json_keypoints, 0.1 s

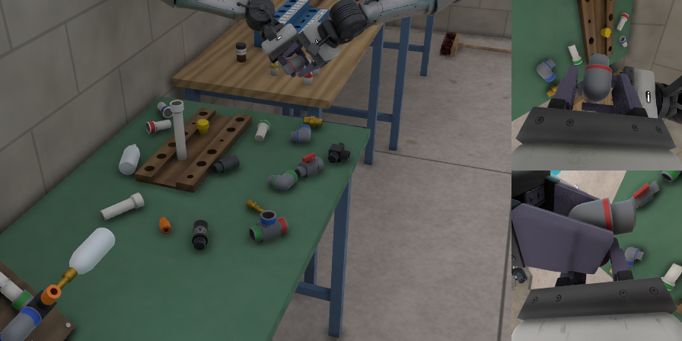R 280 -99 1062, 54 51 -67, 19 -85 -49, 34. L 312 -108 1087, -24 -67 -71, -55 -51 67, 51. Base. Camera 1817 -365 1730, -84 8 -53, 11 99 -3
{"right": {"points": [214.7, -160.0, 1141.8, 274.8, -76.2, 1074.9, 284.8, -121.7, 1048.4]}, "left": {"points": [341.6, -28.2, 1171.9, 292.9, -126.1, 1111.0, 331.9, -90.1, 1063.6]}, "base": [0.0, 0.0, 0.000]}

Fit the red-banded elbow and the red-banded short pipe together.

{"right": {"points": [214.7, -160.0, 1142.0, 278.0, -90.5, 1066.8, 281.8, -107.5, 1056.9]}, "left": {"points": [342.7, -27.9, 1171.2, 304.6, -115.7, 1097.2, 321.6, -100.0, 1076.4]}}
